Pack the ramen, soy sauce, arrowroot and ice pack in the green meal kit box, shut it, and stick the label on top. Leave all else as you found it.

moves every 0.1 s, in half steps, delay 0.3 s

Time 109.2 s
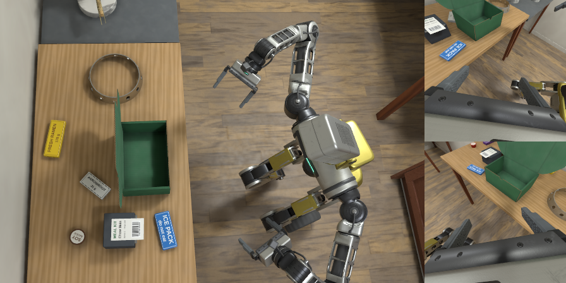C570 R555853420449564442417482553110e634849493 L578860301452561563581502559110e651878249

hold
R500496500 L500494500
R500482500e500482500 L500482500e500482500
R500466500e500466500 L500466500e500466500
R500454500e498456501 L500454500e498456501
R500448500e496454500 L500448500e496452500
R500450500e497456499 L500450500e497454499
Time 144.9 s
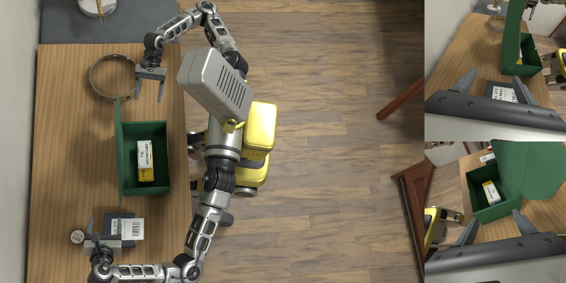C570 R482871420493557418400500509074e534861515 L452860305493556582600507504077e522859268

L433592472497482495500
L436590477499482494500
L444584484497484495500
L455574492497488495500
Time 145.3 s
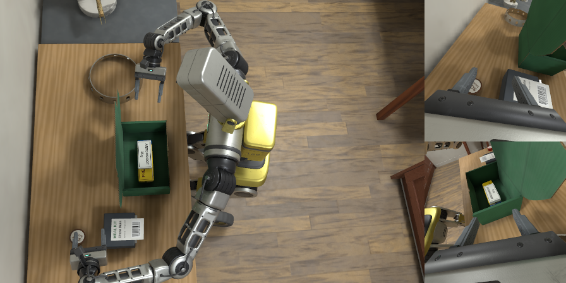C570 R482871420493557418400500509074e534861515 L438878297485556581599503517077e514864273

L470562502498492496500
L482548509
L492528506
L497508504498498501500
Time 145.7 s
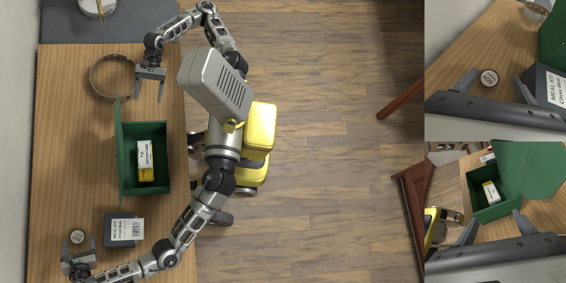C570 R482871420493557418400500509074e534861515 L427894294479557580596499526077e505867280

hold
L500500500
L498502501
L497510506
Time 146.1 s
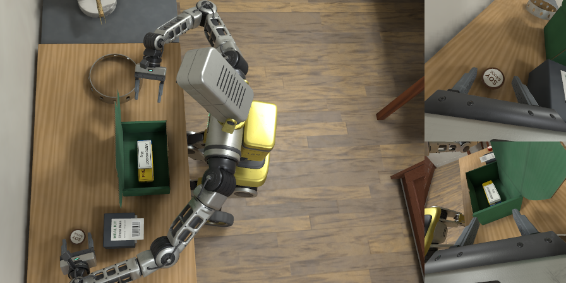C570 R482871420493557418400500509074e534861515 L426899295477557579596500528077e504869282

L497520511
L497526511
L497526511
L497524508
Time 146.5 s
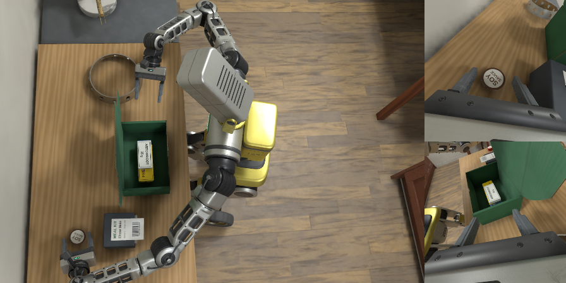C570 R482871420493557418400500509074e534861515 L425900296477558579596500528077e504869282

L497522508
L498514505
hold
hold
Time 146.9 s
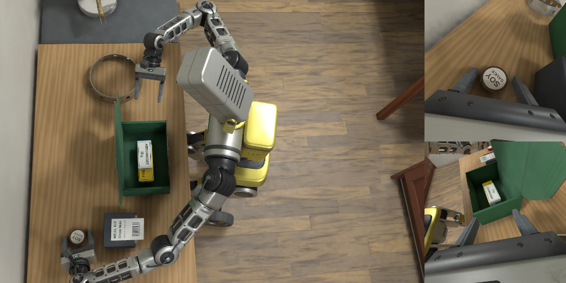C570 R482871420493557418400500509074e534861515 L424905298477557579596500528077e503871283

L500500500500500500477
hold
hold
hold
hold
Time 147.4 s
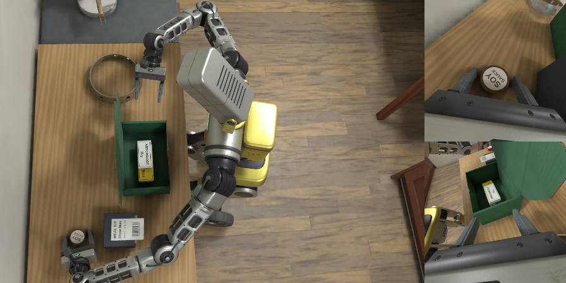C570 R482871420493557418400500509074e534861515 L424907299477557579596500528076e503872284

hold
R487498514504500500496 L500480500
R471494531506502499488 L503458501
R457490547511504499500 L507434505500498500500
R445490560513504500490 L512418514500494500500
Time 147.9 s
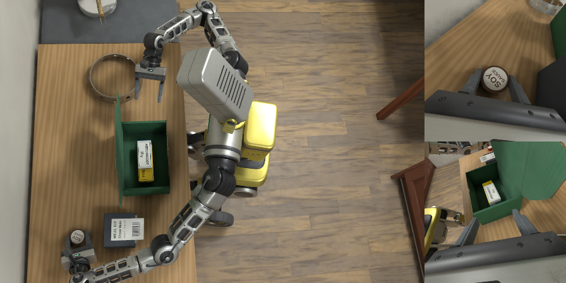C570 R482871421493558419400500509071e534861515 L424906299477558579596500528056e503872284

R439488565515504499500 L517408520500492500500e538490469
R439488565514506497494 L525406526502490499500e538488469
R445488558514506497500 L528406528502490499500
R454490551513504500496 L526406529501490502500
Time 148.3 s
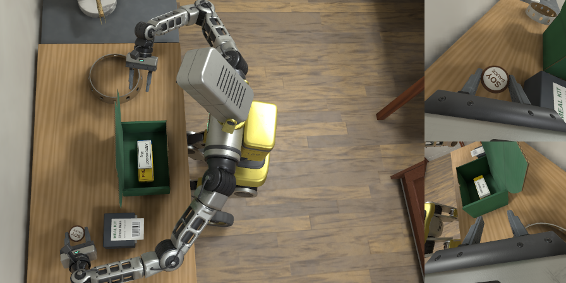C570 R471869432491564424401500511052e532859514 L426891301475558578595500531056e507870279

R462494540511502499500 L526406529501490502500
R471494531506502499500 L526406529502488499500
R484496517504502500500 L526408529502488499500
L528406528500490500500
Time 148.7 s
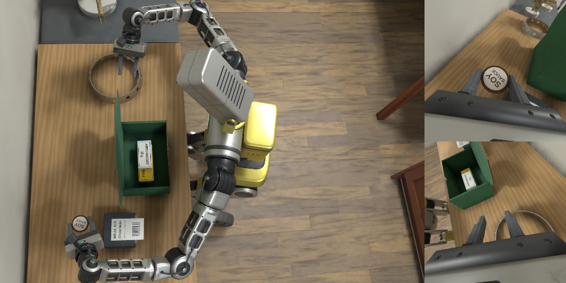C570 R460867444490571431401500515042e526856512 L432871307469558575592500538056e515865273

L528408528500490500500
L525414527502490499500
L521426523503492501500
L519436519501492502500
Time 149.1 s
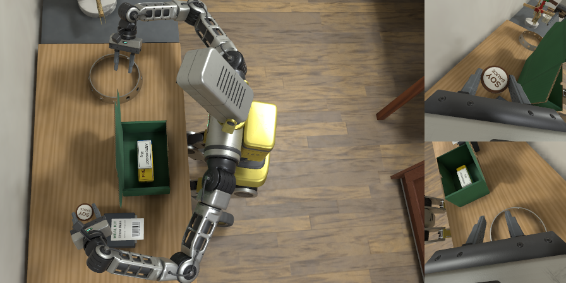C570 R457866447490573433401500515042e523855511 L438850313463558572589500546056e519858269

L515446517500494500500
L512456514500496500500
L506474508
hold
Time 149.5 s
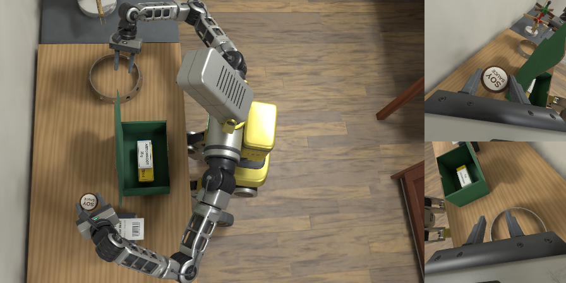C570 R457866447490573433401500515042e523855511 L443835318457557570585500552056e518853268

hold
hold
B499500500
B491500496
B477500489
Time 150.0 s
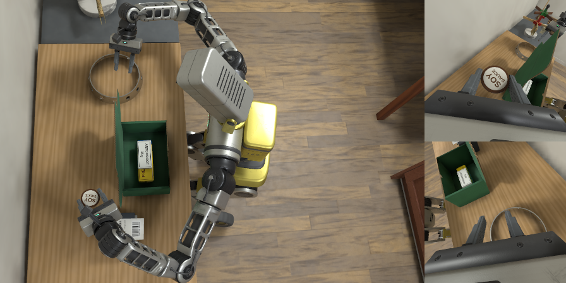C570 R457866447490573433401500515042e523855511 L444830320457558569585500553056e516851269

L504498500500498500500 B462501483
B451501478
R503498501 L502498499 B445501475
R501500502 B446501475
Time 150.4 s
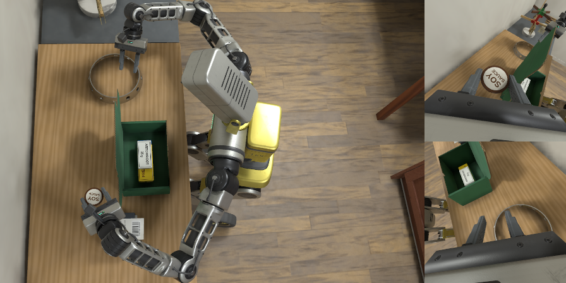C570 R465866449488573433402500517042e529855511 L448830321458558570586500551056e518851269

B452501478
B463501483
R497502499 B478500490
B493500500
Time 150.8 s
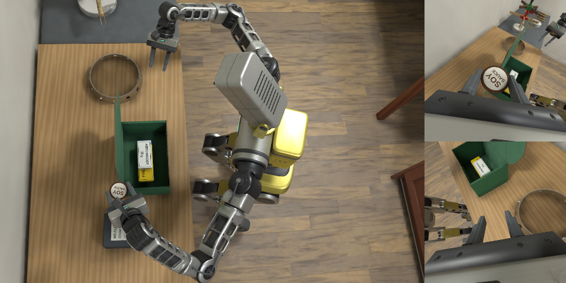C570 R493866452483573434403500525042e560855510 L467830327463558573589500546056e532851269

B500500514
B500500531
R501498497 L503500496 B497500546
R501498497 B494500558
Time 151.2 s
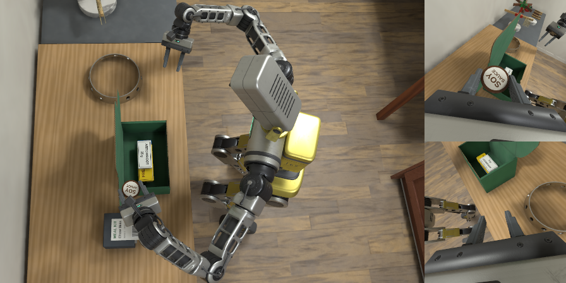C570 R502866452482573434404500526042e575855508 L474830327464558574590500544056e540851269

R498500496 L501500497 B493500564
B494500565
R500500500 B495499559
B495499549
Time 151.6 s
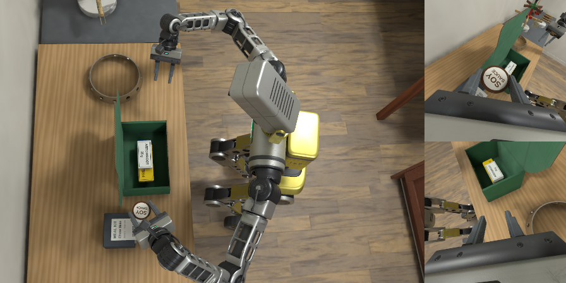C570 R494866436492573432401500512042e560855504 L485830308454558568582500557056e556851261

B496500535
R501500502 B498500517
R499500503 L499500503
L498500505
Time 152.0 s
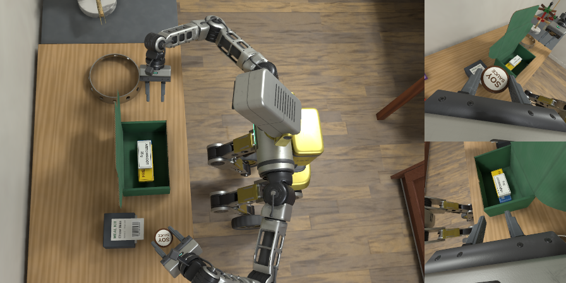C570 R489866417504573432400500495042e542855494 L502830289443557559572500570056e581851255

R501500502
L499500498
hold
hold
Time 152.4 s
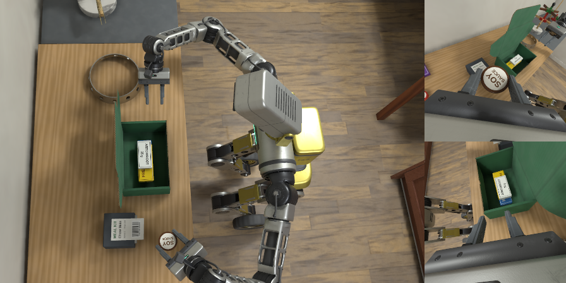C570 R489866416505573432400500493042e539855492 L504830288442558558571500571056e585851254

R479498511503500501497 L493512526500506500500
R453498522507500501495 L486526555500512500500
R428498535509498500500 L478538579500518500500
R412496543512498501497 L475544592500520500500
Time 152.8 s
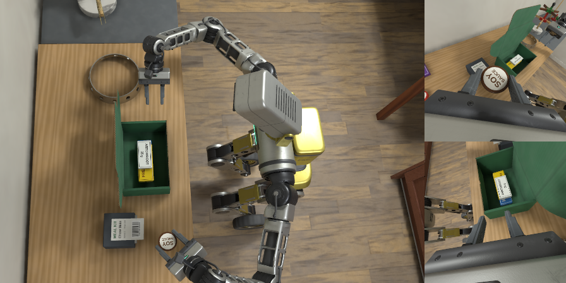C570 R488866416504574432400500493042e539855492 L503830289442557558571500571056e585851254

R403496548514500502500 L475546599500520500500
R405498547517500502500 L473546600500522500500
R416498537515498503500 L473546600500522500500
R430498521513498502500 L475546599501522502500
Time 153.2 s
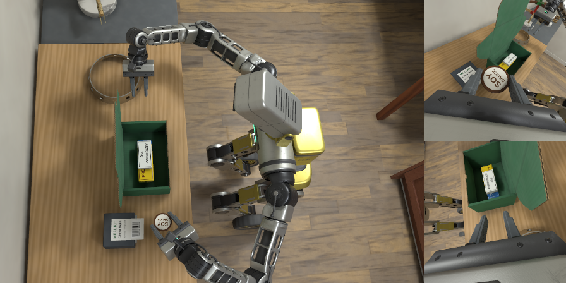C570 R472865424505578438400500492034e532852485 L499839307451558565580500560056e578856257

R458500493510498502500 L476546598501522502500
R484500470505500502497 L475546599500522500500
R497500477 L475546599500522500500
R500500491 L475544599500522500500
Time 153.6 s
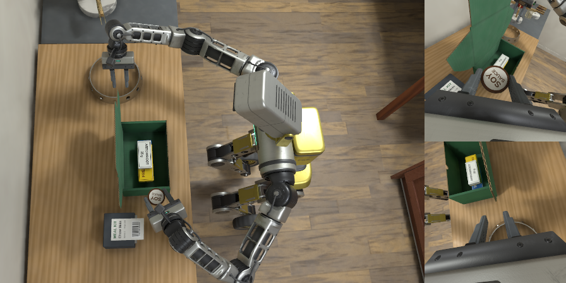C570 R455865430505584446400500491034e521843470 L493849329462558573589500546056e566863264

L474546597500520500500
L476546596500520500500
L476546593501520502500
L476546589501520502500
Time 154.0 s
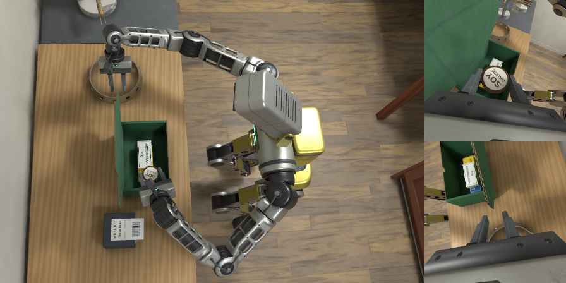C570 R455865426505585447400500491031e519841467 L487859350475558578595500531056e553868275

L480544578500518500500
L482542566500514500500
L488540542500508500500
L494536523500504500500
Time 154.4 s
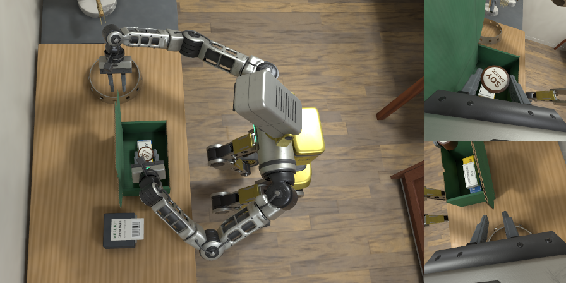C570 R455865426505585447400500491031e519841467 L482870371487557581599500515056e543872289

L497522508
hold
hold
hold
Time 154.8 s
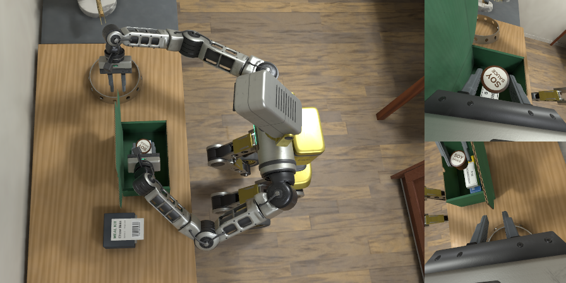C570 R455865426505585447400500491031e519841467 L480878379492558581600500509056e539874297

L502522499
L502542499
L500552500500502500500
L500550500
L500542500
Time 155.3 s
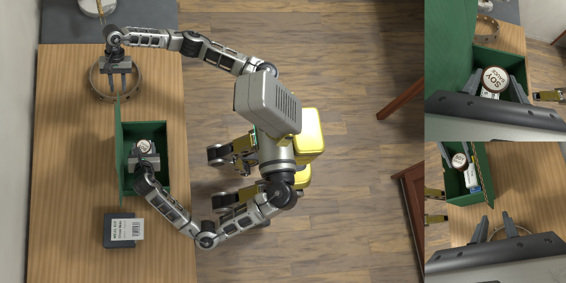C570 R455865426505585447400500491031e519841467 L480880379492558581600500510056e540876297

L500530500500500500518
L502516499
L502506499
hold
